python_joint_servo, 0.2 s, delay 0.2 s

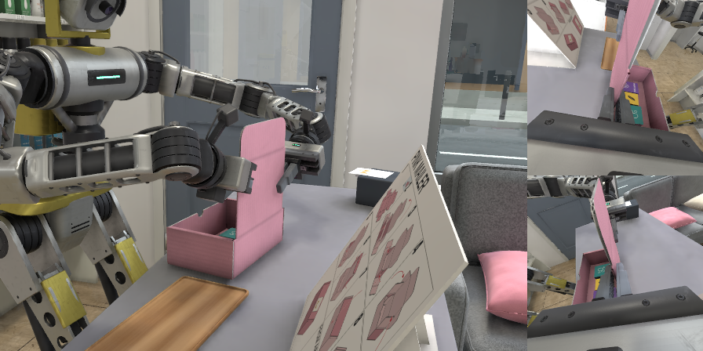R joints 56 45 -48 80 -56 73 -69, 513 -139 166, 2 91 -41, 100 -2 0, 7. L joints 74 34 -84 76 -39 53 -77, 516 11 128, -5 -90 -42, -100 5 1, 6. Torso joints 365. Base. Camera 879 -879 392, -39 89 -25, 91 41 3
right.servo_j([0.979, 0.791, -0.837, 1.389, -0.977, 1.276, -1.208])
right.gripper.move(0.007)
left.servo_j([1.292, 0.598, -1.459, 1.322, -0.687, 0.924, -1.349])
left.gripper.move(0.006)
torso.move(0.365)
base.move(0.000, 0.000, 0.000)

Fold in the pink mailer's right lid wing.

right.servo_j([0.976, 0.795, -0.837, 1.401, -0.983, 1.256, -1.197])
right.gripper.move(0.005)
left.servo_j([1.276, 0.640, -1.449, 1.354, -0.681, 0.923, -1.356])
left.gripper.move(0.034)
